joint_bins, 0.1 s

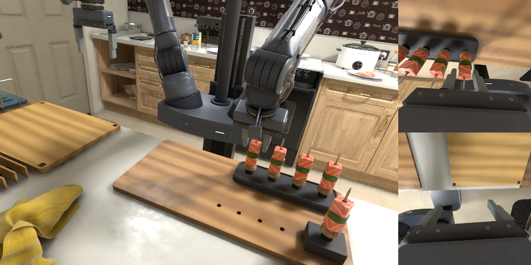R joints -18 -7 -22 102 -23 83 -2, 331 -339 261, 0 0 -100, 0 -100 0, 110. L joints -9 34 -6 91 -15 83 10, 415 207 121, -40 3 -91, -6 -100 0, 39. Torso joints 521. Base. Camera 976 228 421, -85 -26 -46, -34 94 9

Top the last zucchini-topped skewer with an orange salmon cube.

128 128 128 128 128 128 128 255 127 128 128 123 129 133 128 89 128 128 128 128
